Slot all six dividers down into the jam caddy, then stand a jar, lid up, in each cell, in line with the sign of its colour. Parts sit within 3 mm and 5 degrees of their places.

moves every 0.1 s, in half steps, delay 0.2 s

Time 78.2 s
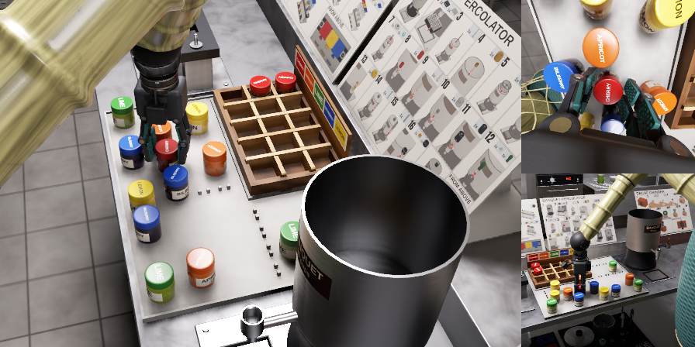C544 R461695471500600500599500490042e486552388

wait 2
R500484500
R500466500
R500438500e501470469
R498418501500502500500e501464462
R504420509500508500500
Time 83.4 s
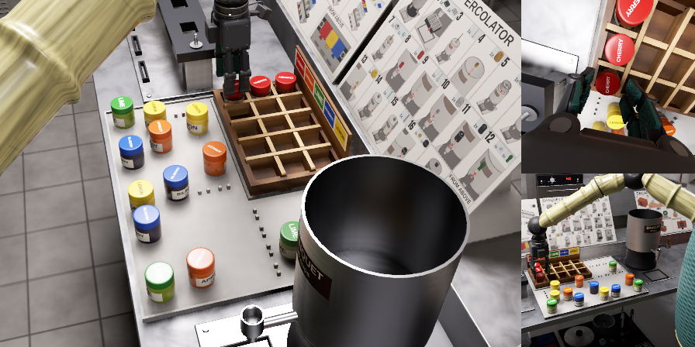C544 R489684515500600501529501404054e473567410

R441496445500476500500e501450469
R427498433498472501500e501446464
R422498426498470501500e496444465
R419500426498468501500e492446466
R424504429498470501500e491456472
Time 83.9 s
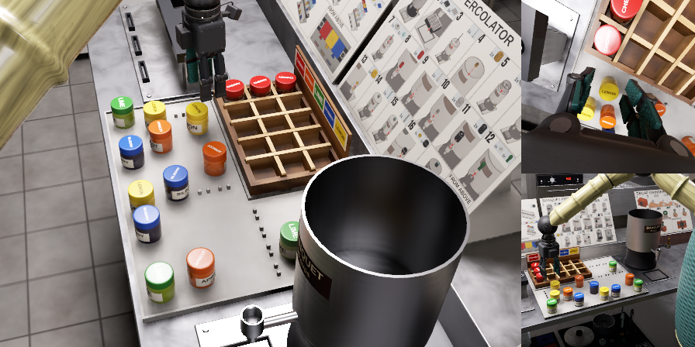C544 R473682500500600501549500413054e472553402

R431508435498472501500e493466478
R441514445498476501500e494476485
R453518458498482501500e495488494
R468520471498488501500
R482518483500494500500
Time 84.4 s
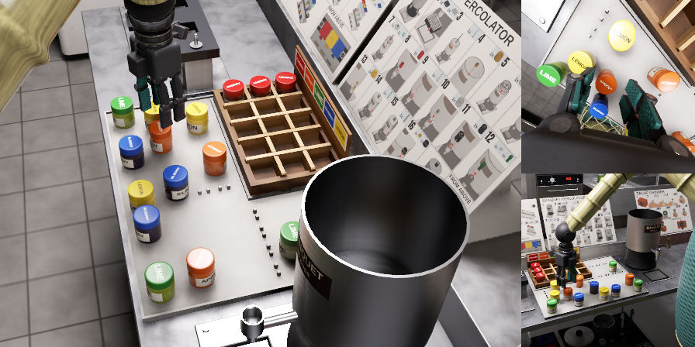C544 R455685483500600500569500427054e469544397

R491514492500496500500
R496508498
hold
hold
hold
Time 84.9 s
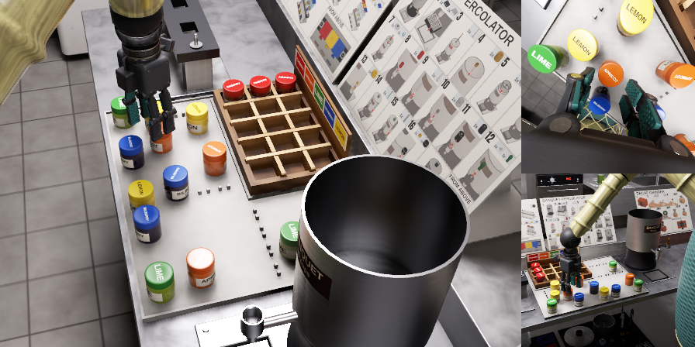C544 R453688481500600500571500430054e468544398

R500512500
R500524500
R500532500
R500532503
R498520501
hold
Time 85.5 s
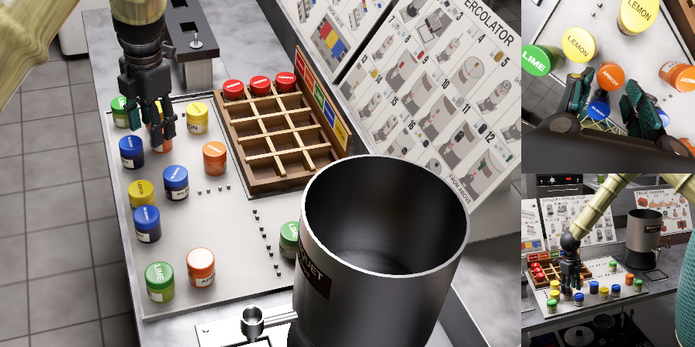C544 R453693481500600500571500430054e468547401

hold
R500500500500500500480
R500500500
hold
hold
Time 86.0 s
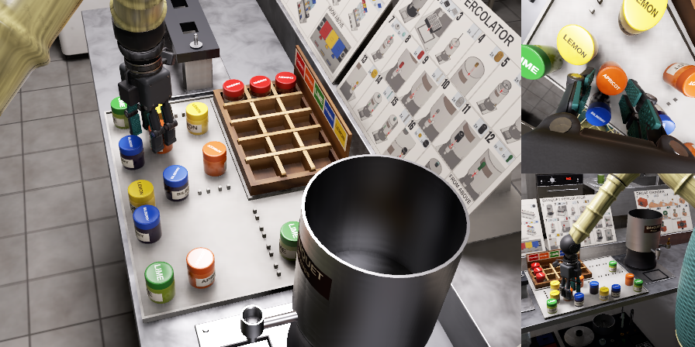C544 R453695481500600500571500430043e468548401

hold
hold
R500486500
R500468500e507486482
R504442502
R511422504
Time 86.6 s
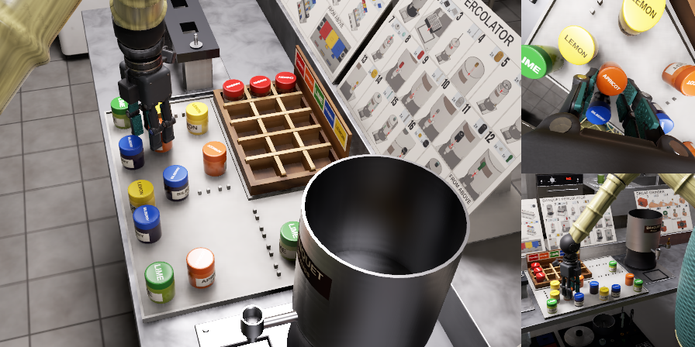C544 R453692481500600500571500430043e469546399

R528422511
R550436520e527492467
R572462529e540516480
R587486535e540530493
R592496536e537538499
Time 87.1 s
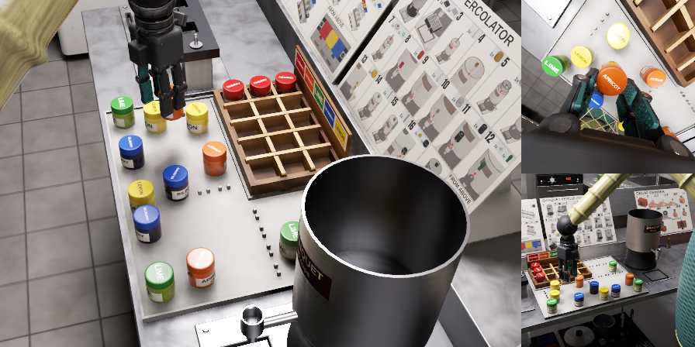C544 R464674486500600500571500430043e474542391

R592500536e532542503
R593500537e532544506
R595500539e529546508
R596500538e526548511
R593500537e522550513
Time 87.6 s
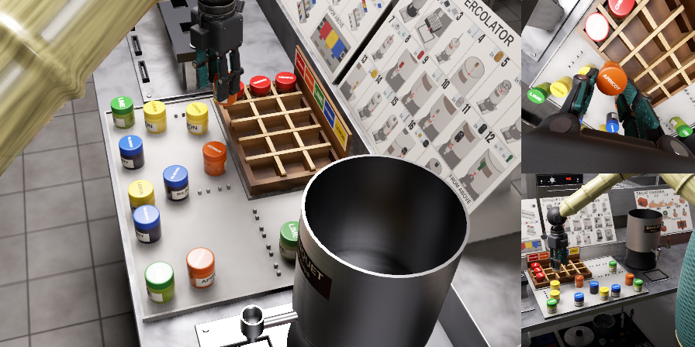C544 R489674496499600500571500430043e484554392

R588500537e519550516
R580504533e515550516
R568512527
R551520521
R534526515
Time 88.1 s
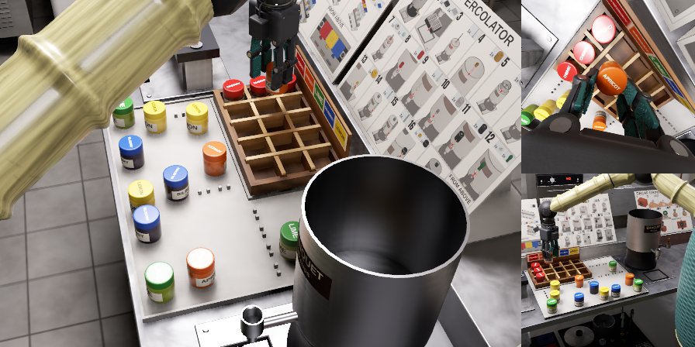C544 R512675505499600500571501430043e489569396

R519530508
R508528504
R502522503
R500512500
R500506500
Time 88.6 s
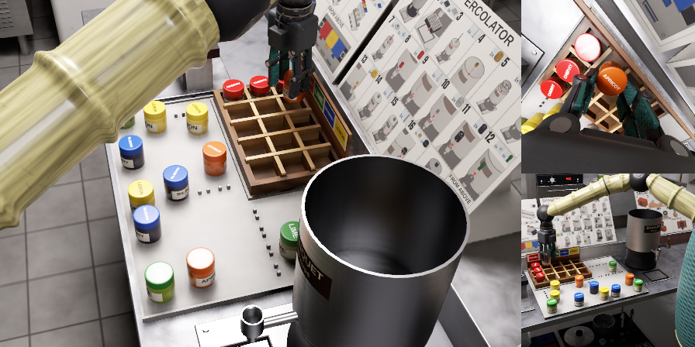C544 R518683507500600500571500430043e490576400

hold
R497500500
hold
hold
hold
